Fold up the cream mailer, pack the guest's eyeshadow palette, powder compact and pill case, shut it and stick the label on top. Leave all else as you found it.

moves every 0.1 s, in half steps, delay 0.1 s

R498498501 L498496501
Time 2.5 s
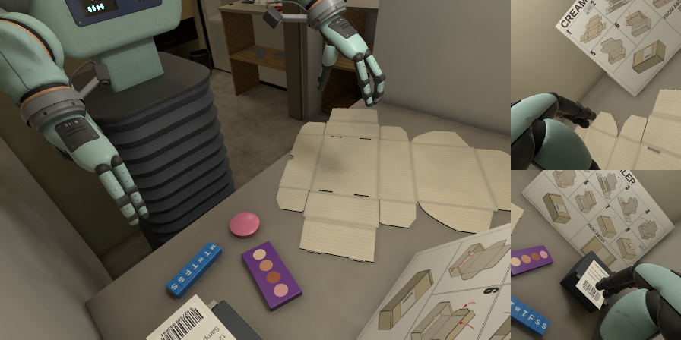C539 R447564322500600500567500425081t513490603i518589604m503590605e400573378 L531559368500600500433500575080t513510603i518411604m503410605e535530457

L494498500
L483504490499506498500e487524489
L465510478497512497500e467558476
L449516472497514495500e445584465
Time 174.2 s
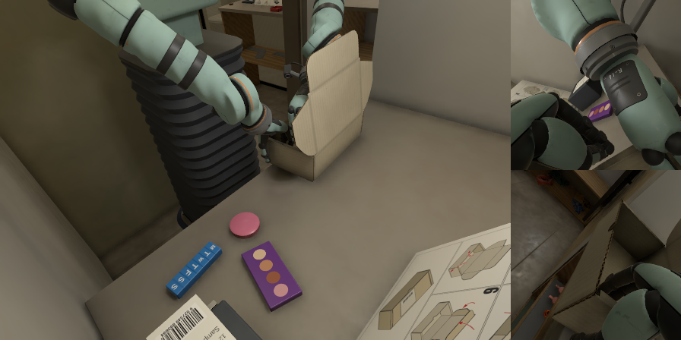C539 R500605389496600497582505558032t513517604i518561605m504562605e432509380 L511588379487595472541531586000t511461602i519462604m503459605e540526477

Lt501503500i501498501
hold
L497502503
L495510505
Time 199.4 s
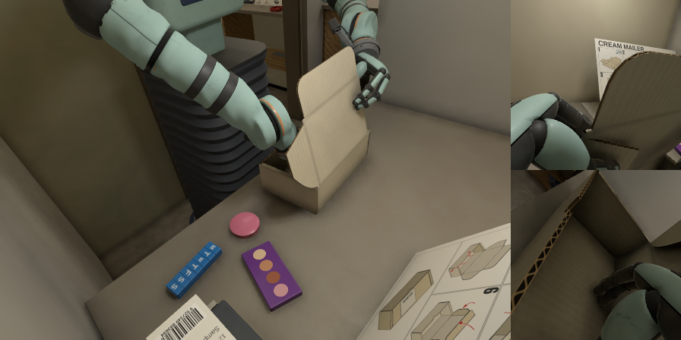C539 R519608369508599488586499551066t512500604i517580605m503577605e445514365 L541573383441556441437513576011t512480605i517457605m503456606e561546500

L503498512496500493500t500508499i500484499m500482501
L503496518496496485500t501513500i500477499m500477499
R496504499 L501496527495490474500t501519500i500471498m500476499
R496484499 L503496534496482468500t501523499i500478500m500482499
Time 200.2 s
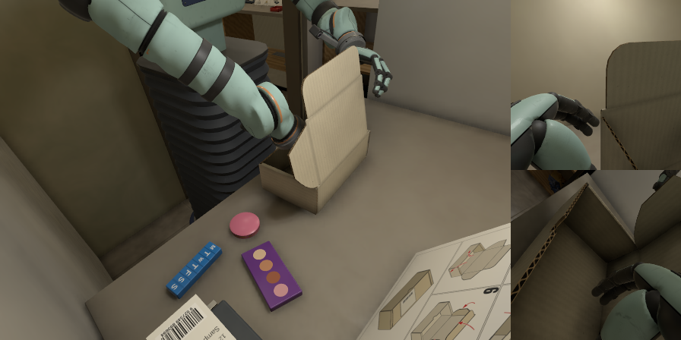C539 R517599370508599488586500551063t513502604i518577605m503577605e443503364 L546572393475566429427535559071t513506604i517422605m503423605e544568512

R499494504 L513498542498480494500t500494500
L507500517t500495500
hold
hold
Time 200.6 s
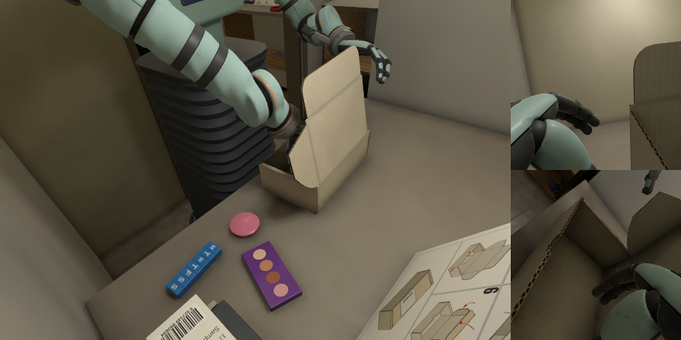C539 R517598371507599488586500551064t513501604i518578605m503578605e444502364 L549571400486566426422538549065t513500604i517422605m503422605e539572516

hold
hold
hold
R500496506 L499498504
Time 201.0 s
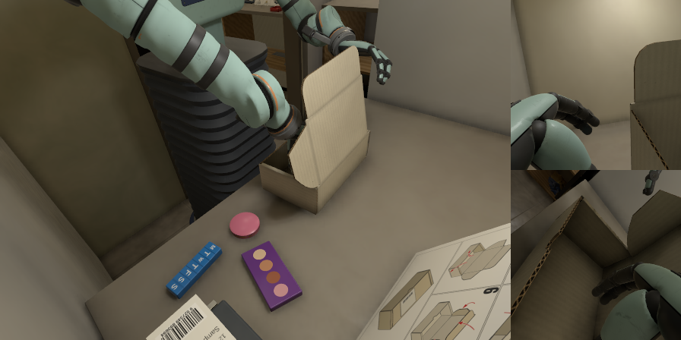C539 R516598371507599488586500551064t513501604i518578605m503578605e443502364 L549571400486566426422538549064t513499604i517422605m503422605e539572516

hold
hold
R488456509t500502500i500499500m500499500 L465512524522506490500e509494504
R475416513502502499500t500508500i500493500m500493500 L429526544542512480500e509494504
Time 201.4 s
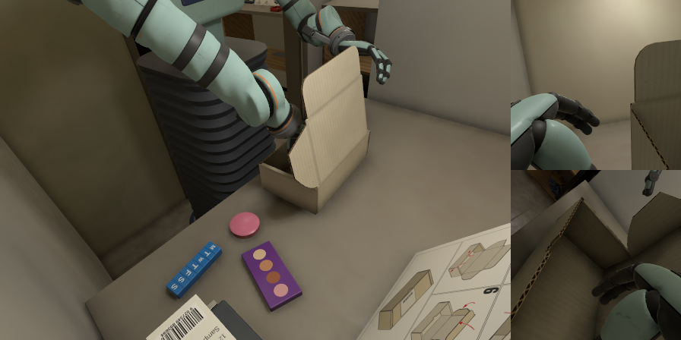C539 R516597371507599488586500551064t513501604i518578605m503578605e443498364 L548572401486568428423538551064t513499604i517422605m503422605e540571517

R462418498509518495500t500511500i500488500m500488500 L418528549548514479500e498498492
R453440478518536491500t500508500i500496500m500497500 L418528541550514478500e486504473
R442460455525550487500t500501500i500499500m500499500 L425524508549512483500
R437476442529560486500t500503500i500497500m500497500 L436522470546510488500e470494404
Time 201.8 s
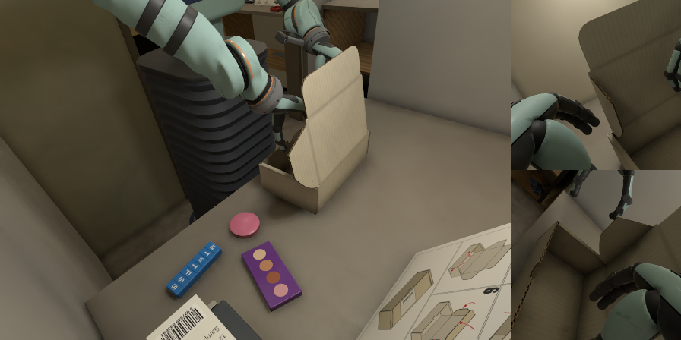C539 R508581369511599496594491533047t513511604i518569605m503570605e426490362 L531580411494591458434528570064t513499604i517422605m503422605e537572511

R437480436531562483500t500509499i500492499 L443516435545508490500e479468377
R436480439531562483500t500501500i500498500m500498500 L454512415544506492500e474450364
R434478441529564484500t500503500i500498500m500499500 L471512415536504495500e470444380
R439478444529564484500t500498500i500501500m500499500 L490516424526502497500e486436402
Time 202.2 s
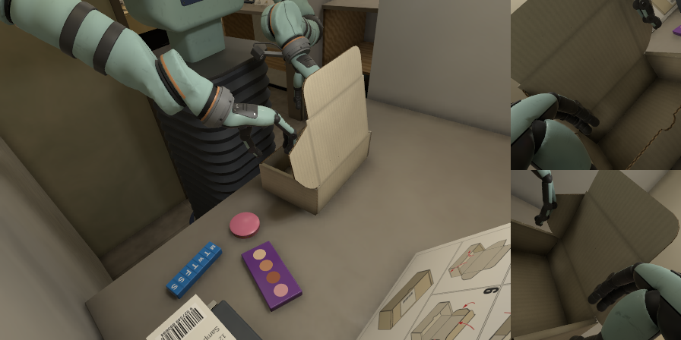C539 R494577355524596510596478482039t513515604i518565605m503567605e402495364 L520585396499600491439507579064t513499604i517422605m503422605e531563484

R458476445530560480500t500499500m500498500 L519528439514502498500e511438435
R483478443526554474500 L539544454e515458465
R520480437520544468500 L534558474e505484488
R555482434516536460500 L518568491e496500499
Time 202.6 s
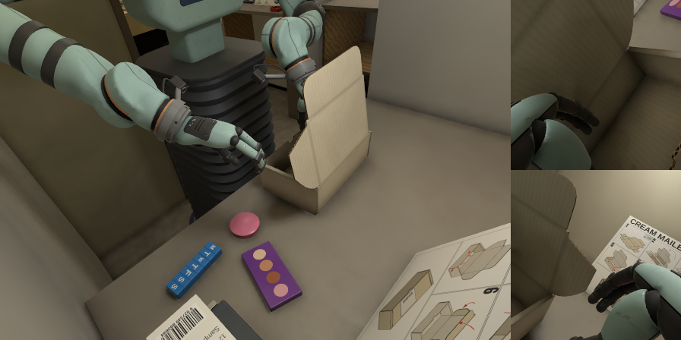C539 R488573342546588515574472439040t513513604i518566605m503566605e391505367 L524593384501600501440499580064t513499604i517422605m503422605e532554474

R569484434517534456500 L508566498
R569486442515534457500 L502556501
R566490470507524473500 L501544504
R562494500501510489500 L499532504e499498496
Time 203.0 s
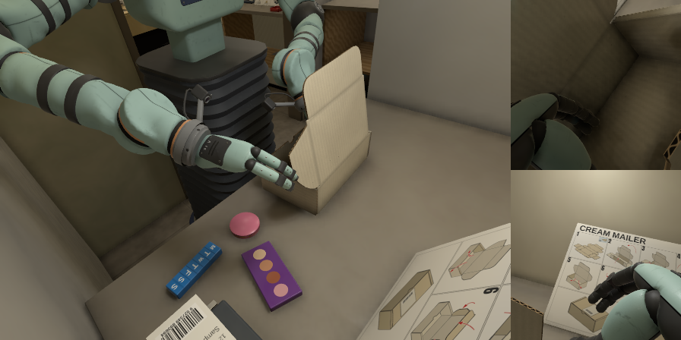C539 R503569328572568511547463420040t513513604i518566605m503566605e397526367 L526607383501600501440500580064t513499604i517422605m503422605e529555474

R540494510 L500516506e503494495
R516498506
L501516504
Lt500501500i501501500m500501501
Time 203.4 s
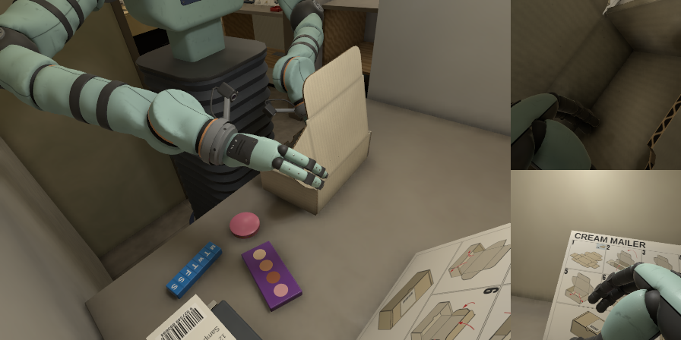C539 R510569329574566509545462419040t513513604i518566605m503566605e401528367 L525608383500600500440500580064t513498604i517422605m503422604e530554473

hold
Lm501501502
R504498501
R506498500
